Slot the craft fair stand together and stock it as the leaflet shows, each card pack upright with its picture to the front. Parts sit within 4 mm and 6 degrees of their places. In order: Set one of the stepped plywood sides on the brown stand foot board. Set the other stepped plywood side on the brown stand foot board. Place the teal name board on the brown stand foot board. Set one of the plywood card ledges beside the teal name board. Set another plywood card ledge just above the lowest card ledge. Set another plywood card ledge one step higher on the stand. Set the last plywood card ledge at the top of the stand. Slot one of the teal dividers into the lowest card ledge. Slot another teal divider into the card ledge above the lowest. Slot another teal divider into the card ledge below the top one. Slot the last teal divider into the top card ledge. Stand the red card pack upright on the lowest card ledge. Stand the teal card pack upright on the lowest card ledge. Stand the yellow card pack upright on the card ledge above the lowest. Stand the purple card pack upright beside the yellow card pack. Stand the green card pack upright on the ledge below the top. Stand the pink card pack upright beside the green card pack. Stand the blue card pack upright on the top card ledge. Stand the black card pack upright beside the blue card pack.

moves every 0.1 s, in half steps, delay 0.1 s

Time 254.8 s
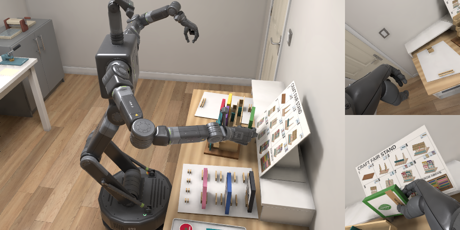C535 R582724543546542578586500449010t514535624i523560625m506561625r490543556l478542551e462697503 L526691733500600500400500505016t515469624i524438626m506437625r490460566l479461560e437673767

R499474494
hold
hold
hold
hold
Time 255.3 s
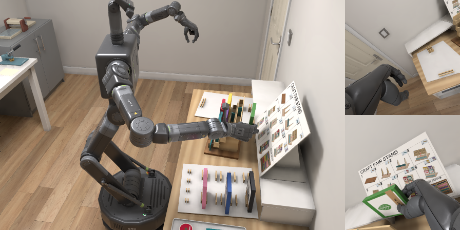C535 R582719542546542578586500449010t514535624i523560625m506561625r490543556l478542551e462694501 L526691733500600500400500505016t515469624i524438626m506437625r490460566l479461560e437673767

hold
R499500502
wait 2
R500498500
hold
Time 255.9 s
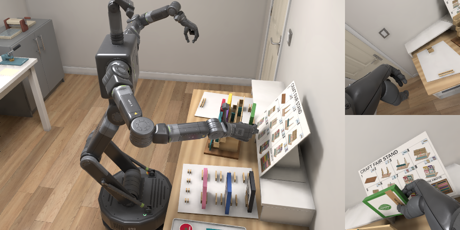C535 R582719542546542578586500449010t514535624i523560625m506561625r490543556l478542551e462694501 L526691733500600500400500505016t515469624i524438626m506437625r490460566l479461560e437673767

hold
R500474500 L510486483496500502500t500506500i500494500m500494500
R497452500 L522472467492500504500
R494430501 L533460452491500506500
R490422503 L537458447491500506500
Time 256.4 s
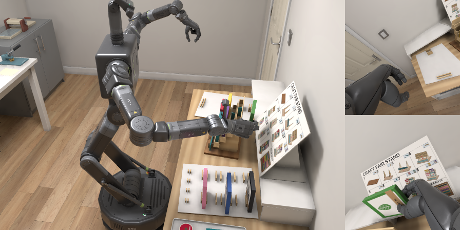C535 R582714542546542578586500449010t514535624i523560625m506561625r490543556l478542551e462692501 L529688729499600496400499505026t515474624i524433626m506432625r490460566l479461560e441670767

R487410508501500498500 L539456444490500507500
R484410515506500499500 L539456444488500506500
R480422540514498498500 L539454444488502506500
R480442565521498498500 L538456446488502506500
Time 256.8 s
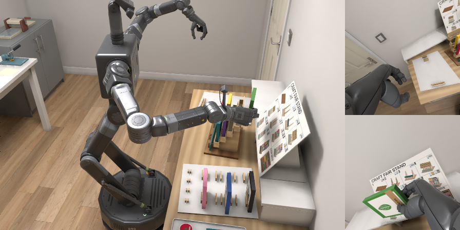C535 R579697544546540579586501449010t514535624i523560625m506561625r490543556l478542551e460686499 L537679717494599489400494505028t515475624i524432626m506432625r490460566l479461560e453660764

R481466583527500497500 L538456446490500507500
R482480591530500497500 L538456446488500506500e551452468
R481490596532500497500 L539454444488500506500e548450466
R481492593532500497500 L538456446488500506500
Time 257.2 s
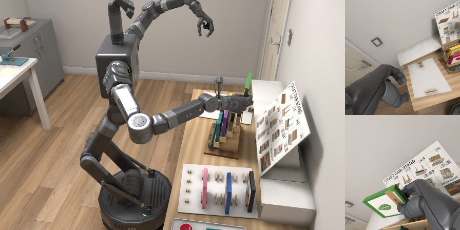C535 R576690561546525585586509450010t514535624i523560625m506561625r490543556l478542551e461688499 L545671706489598481401490507028t515475624i524432626m506432625r490460566l479461560e464651759

R480490597534498495500 L537454443488500506500
R481490596532498497500t504525490e526574539 L536456445488500506500
R482488594532500497500e526582549 L536456445488500506500
R481488593532500497500e526588562 L536456445488500506500
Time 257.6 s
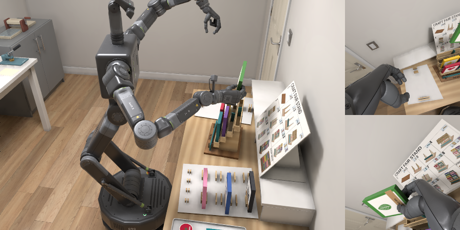C535 R572688580546505589587517454010t514535624i523560625m506561625r490543556l478542551e465700505 L553662695484595474401486508028t515475624i524432626m506432625r490460566l479461560e474643751

R480490595532500497500e526596576 L536454445488500506500
R480490595532500497500e524594588 L536456445488500506500
R480488597532500497500e522592598 L536456445488500506500
R481488596532500497500e519586609 L536454445488500506500
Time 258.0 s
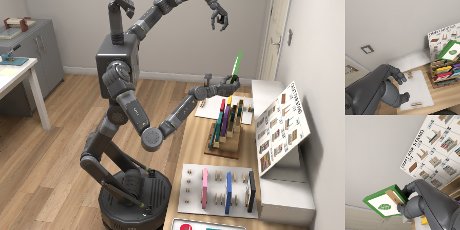C535 R569685599546485587587526458010t514535624i523560625m506561625r490543556l478542551e470718519 L561653684479592466402481509028t515475624i524432626m506432625r490460566l479461560e483637741

R480490597532500497500e512582621 L537454443488500506500
R480490597532500497500e503576630 L537456443490500507500
R481488596532500497500e497566635 L536458445490500507500
R481490596532500497500e488556640 L532462444488500506500
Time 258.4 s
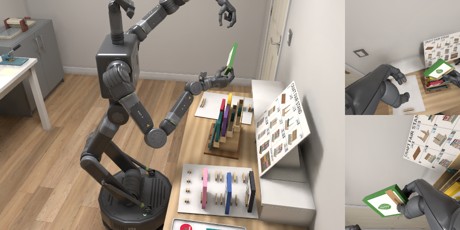C535 R565683618546465582588533465010t514535624i523560625m506561625r490543556l478542551e472734542 L569645673475588459403477511028t515475624i524432626m506432625r490460566l479461560e492632728

R480490597531500495500e478546643 L523482445489500504500
R480490595531500495500e471534643 L510502450493500502500
R481490583527500497500e473520620 L499518462
R486490566521500498500e482508588 L490522473
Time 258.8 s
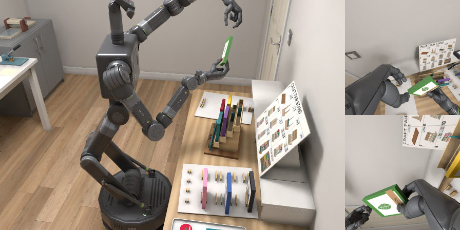C535 R562681636545448572588537472010t514535624i523560625m506561625r490543556l478542551e468743570 L573642662472584454404475513028t515475624i524432626m506432625r490460566l479461560e498631717

R490492537513500500500e490502547 L491516486
Re497500518
R498498496
hold
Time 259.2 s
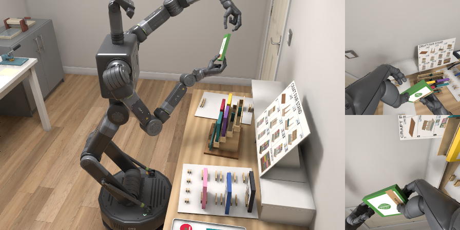C535 R560680643545442568588540475010t514535624i523560625m506561625r490543556l478542551e465745582 L572645660472584454404475513028t515475624i524432626m506432625r490460566l479461560e498632718

hold
hold
hold
R496498499 L494498498
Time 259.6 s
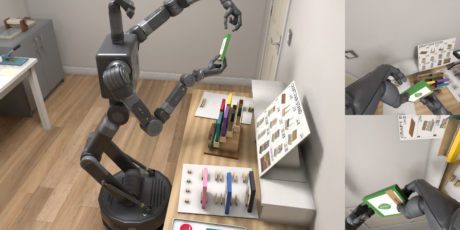C535 R560680643545442568588539475010t514535624i523560625m506561625r490543556l478542551e466745582 L572645660472584454404475513028t515475624i524432626m506432625r490460566l479461560e498632718

R495498496
hold
hold
hold
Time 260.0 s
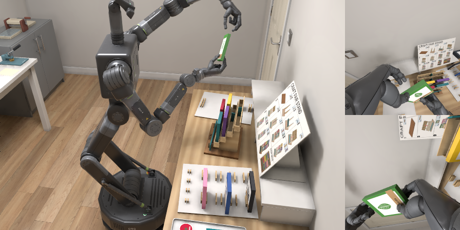C535 R560680643545442568588539475010t514535624i523560625m506561625r490543556l478542551e465745582 L572645660472584454404475513028t515475624i524432626m506432625r490460566l479461560e498632718

L493506490503500500500
L487516480504500501500
L485522474506502499500
L485522476506502499500
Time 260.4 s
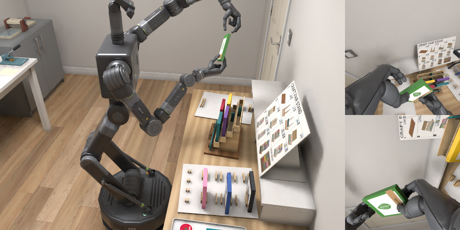C535 R560680643545442568588539475010t514535624i523560625m506561625r490543556l478542551e465745582 L571648658472585455404475512028t515475624i524432626m506432625r490460566l479461560e498632719

L487522480
L489522484
L490522487
L490520487
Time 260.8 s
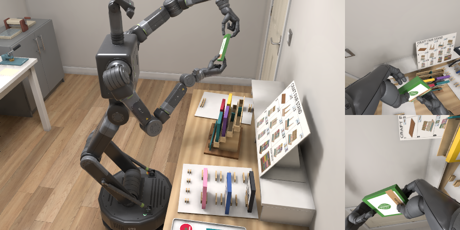C535 R560680643545442568588539475010t514535624i523560625m506561625r490543556l478542551e465745582 L569653655472586457404475512028t515475624i524432626m506432625r490460566l479461560e498633720

hold
hold
L497498498
Lt500495500i500506499m500504500
hold
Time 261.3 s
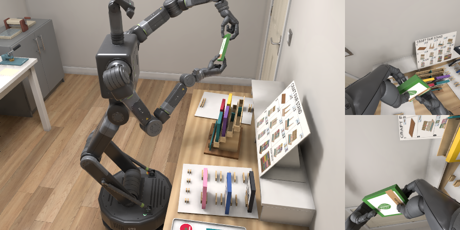C535 R560680643545442568588539475010t514535624i523560625m506561625r490543556l478542551e465745582 L568655654472586457404475512028t515475624i524432626m506432625r490460566l479461560e498634721

Li500505500m500504500
Lt500496500i500504500m500505500
Lt500497500i500504500
Lt500497500i500505500m500505500
